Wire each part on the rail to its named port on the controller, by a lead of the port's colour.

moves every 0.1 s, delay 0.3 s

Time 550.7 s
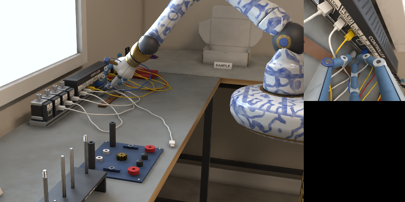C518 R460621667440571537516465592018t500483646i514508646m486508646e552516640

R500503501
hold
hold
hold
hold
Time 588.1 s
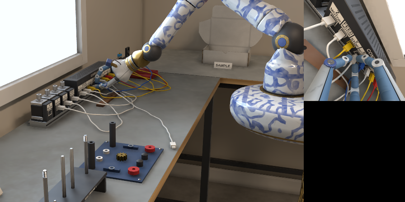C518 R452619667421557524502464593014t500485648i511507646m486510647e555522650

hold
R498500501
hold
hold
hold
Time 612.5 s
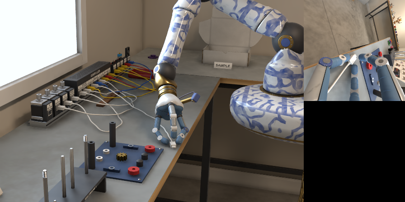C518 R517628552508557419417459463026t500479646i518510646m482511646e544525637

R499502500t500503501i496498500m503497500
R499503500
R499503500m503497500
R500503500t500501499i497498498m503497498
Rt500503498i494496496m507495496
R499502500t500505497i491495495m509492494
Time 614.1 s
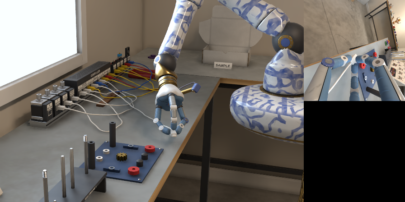C518 R517619552508558419417459463014t500484646i511506644m486509646e547518635

R496497503495503499500t500504499i498499499m504496498
R492494505492506499500t500505498i497498498m505495497
R490493506491508499500e504514524
R489493505493508500500t500505498i498499499m505494497e505512522
R488493505494509500500e506511521
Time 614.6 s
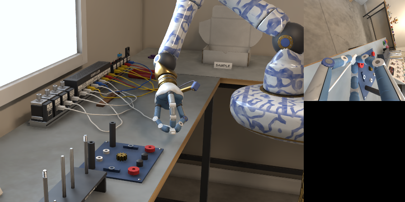C518 R516618552506554416415458467014t500484646i510506644m486509646e548518636

R488494506494509500500
R488494506494510500500
R487494506494510500500
R487493506494510501500
R487494506495510501500
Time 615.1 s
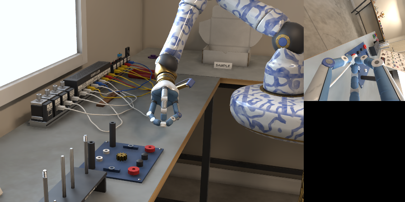C518 R509614555493544410412455485011t500485646i508505643m486509646e551524647

R487494506495510501500
R487494505495510501500
R487494506495511501500e512521523
R487494506495510501500e512524523
R488494506496510501500e512526521
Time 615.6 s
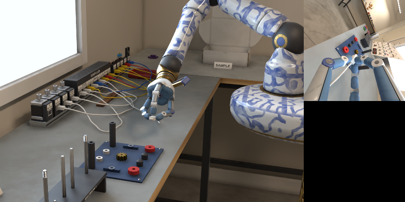C518 R502611558476535409411454505011t500485646i508505643m486509646e555530656

R487495505496510501500
R487496505496511502500
R486496506497511502500
R487497506498510501500t500506498i499499500m505494497e519550521
R488497504497510501500t500505498m505494498e509530509
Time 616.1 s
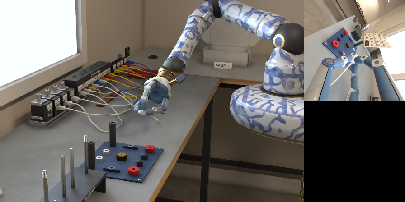C518 R495608561459527413415453525011t500485646i508505643m486509646e561542667

R488498504498510501500e501510501
R485500505499511500500e490481492
R480500508499515500500e479460480
R475500509499519501500e474456473
R472500510500521500500t500506497i499500499m507492495e475464471
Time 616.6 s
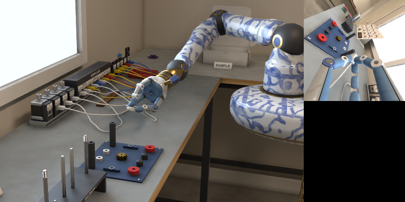C518 R487606564442523422423454543010t500485646i507504643m486509647e565557673

R472500510501522499500t500507496i498499498m508492494e476471470
R471500509502522498500t500509496i496498498m510491494
R473501508502520497500t500510495i495497497m510490493
R478501507502517497500t500511495i495497497m511488493
R482500505502513498500m512487492
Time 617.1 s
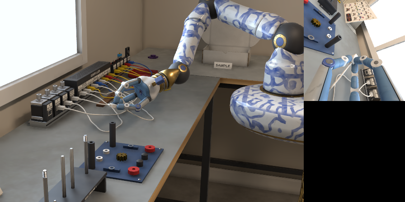C518 R474607569421523443440454565009t500485646i506503642m487509646e555542662

R484500504501511498500
R484500504501511497500m511487492
R482501505501511496500
R480501506501511496500t500510495i500501500m509487493
R479501506501510496500t500511494i498499499m511486492
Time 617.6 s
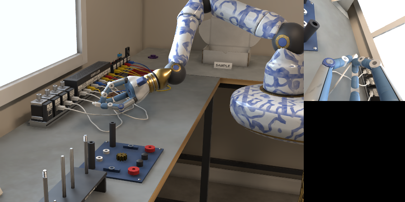C518 R463608573411529465455455578005t500486646i502501639m488509646e547536650

R479501506501510495500
R478502507501510495500
R477503508501511494500
R476503508501511494500
R477502507501510494500
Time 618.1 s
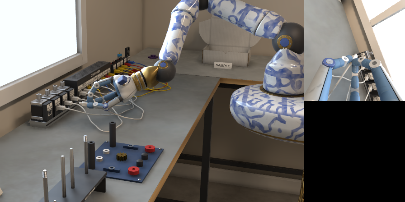C518 R452609577408536482467457584005t500486645i501501639m488509646e542532641

R479504506500510494500e492502482
R482505505500510494500
R483506504500510494500i499499499m510485492
R484506504500510494500
R487508503499510493500
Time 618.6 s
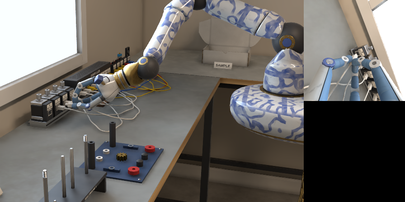C518 R441611582411546499478459589005t500486645i501501639m488509646e538531631

R490508502499509493500
R491509502499509494500
R492509502499509495500t500509495i501501501m508486493
R493508501499509496500t500507497i504503503m505488495
R495506501500507498500t501508496i503502502
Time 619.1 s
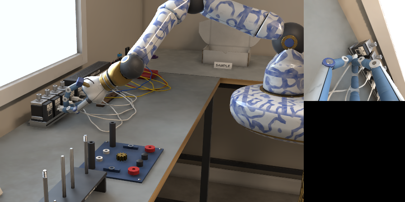C518 R434615584418556513489462592005t500486645i501500639m488509646e534533621

R497504501500504499500t500505498i506503503m502493497
R499501500m503493497
Rm504493497
Rm505493497
hold
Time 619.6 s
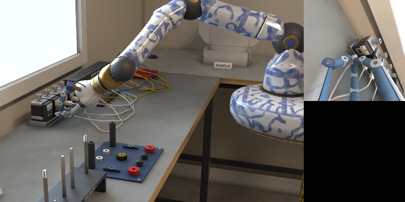C518 R431619585423560522498464593009t500485646i505503642m485508646e532537615

hold
R497500501506499503500
R493500501510498505500
R492500501508499504500i499500500m507493496
R493499501t500504498i500500501m506493496
R495500503m506494497
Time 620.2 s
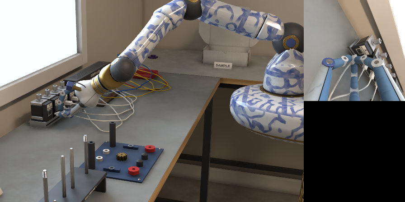C518 R431619585422559523498461592011t500485646i508504643m485508646e531538614

R496500502
R497499500
R498499499
R498499500
R499500502
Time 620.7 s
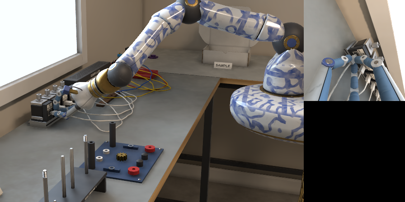C518 R427619586420554527499455589011t500485646i508504644m486508646e530540612

R499500502
hold
R498499500
R498499500
Rt500505498i499500499m506494496
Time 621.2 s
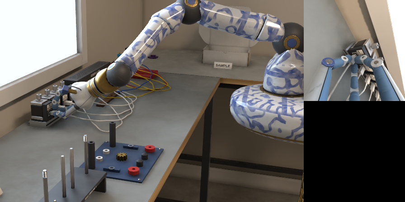C518 R426619586420554526499455589011t500485646i508504644m486508646e530540612

Rt500507497i497499498m508493495
Rt500508496i496498497m510492494
Rt500509496i495497497m511491494
Rt500510496i495497497m512490493
Rt500511495i495497497m514489492
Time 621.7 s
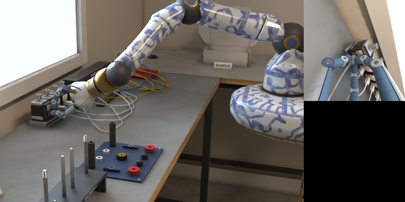C518 R426619586420554526499455589010t500485646i507504643m486508646e530541611

Ri497498498
Rm513488492
R499500501501500501500t500511495i498499499m514487491
R500501501500500508500t500512494i497498498m515486490
R501502501498500514500
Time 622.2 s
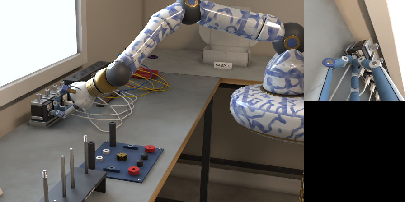C518 R426619586420554526499455589004t500486645i500501639m487509646e530541611

R501502501496499518500e498513509
R501502501495499518500
R500503502492500514500
R499504502491500508500
R498500502495500503500m514485490
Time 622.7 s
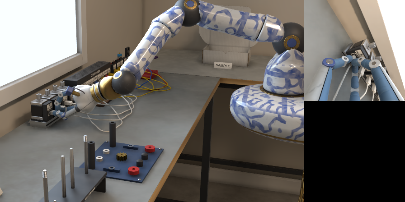C518 R426619586411539525507458591004t500486645i500500639m488509646e529545614

R497497501502500500500
R495499500510500498500
R495502499514500496500
R495500500509500498500
R496497501501500500500
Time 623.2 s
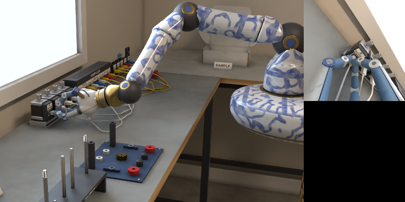C518 R427619587408532522510465593004t500486645i500500639m488509645e529547616

R497499503493500502500
R497503503490500503500i498499498m513484490
R497502502495500502500
R497498501501500500500
R497497501503500500500
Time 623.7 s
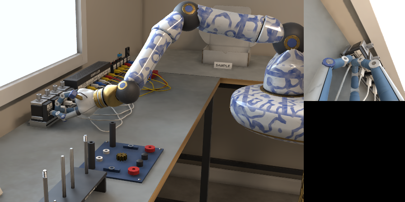C518 R426619586409533525509458590004t500486645i500500639m488509645e529546613

R497498501
hold
hold
R495502501
R494503502
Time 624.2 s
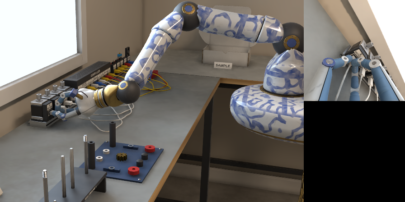C518 R426619587409533524509460591004t500486645i500500638m488509645e529546614

R493500503
R493498503i498500500m512483491
R493500503
R494503502
R495501502
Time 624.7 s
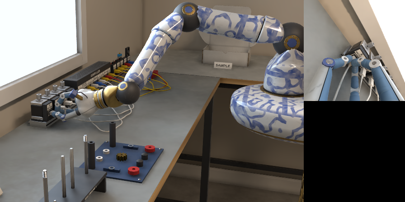C518 R426620587409533524509460591004t500486645i500500638m488509645e529547613

R495498502
hold
R495500502500500499500
R497500501498500494500
R499499501497500489500
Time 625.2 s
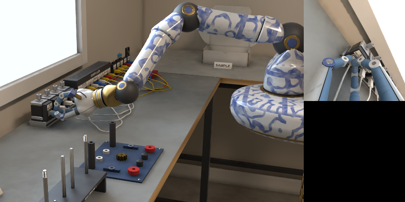C518 R425619587409533524509460591004t500486645i500500638m487508645e529547613

R500498500496500485500
R501498500496500485500
R502499499497500490500
Rt500514493m512483490
hold
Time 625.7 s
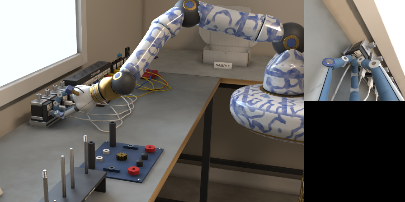C518 R425619587414546523504462593004t500485646i500500639m487508646e530542614

hold
R501502499501500506500e499507503
R500503500503500512500
R500505500504500516500
R498505500504500515500
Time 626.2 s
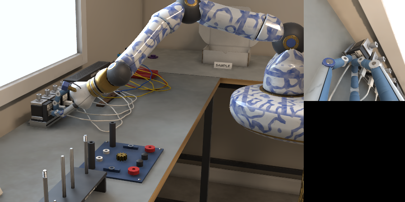C518 R425619587418553521501465593004t500485646i500500639m488508646e531540614

R496502500503500510500
R494498501
R494500501
R494503501
R494501501i500499500m511482490
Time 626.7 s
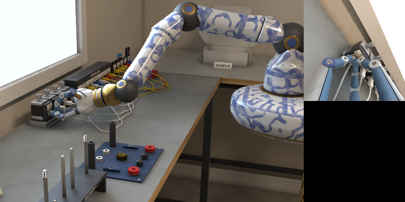C518 R425620587409534524509460591004t500486646i500501639m488508646e529547613

R494499501
hold
hold
R495500501
hold
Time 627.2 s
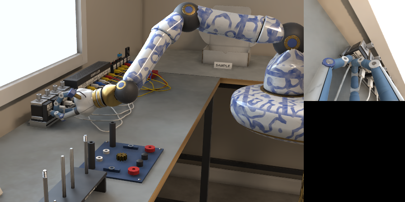C518 R425619587409533524510459591004t500486645i500500639m487508645e529547613

hold
R494503501
R493504502
R493502502
R493500502t500512494i498498498m517489490
R493502501
R494504501
R494502502
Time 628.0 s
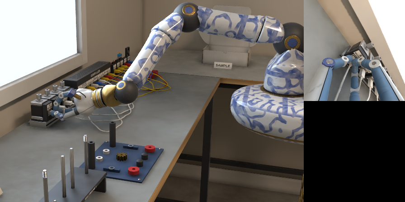C518 R425619587409533524510459591004t500486645i500500639m487508645e529547613

R495500502499500500500i497497498m514486490
R497499502498500495500
R499498501497500489500
R500498501496500485500
R501498500496500485500
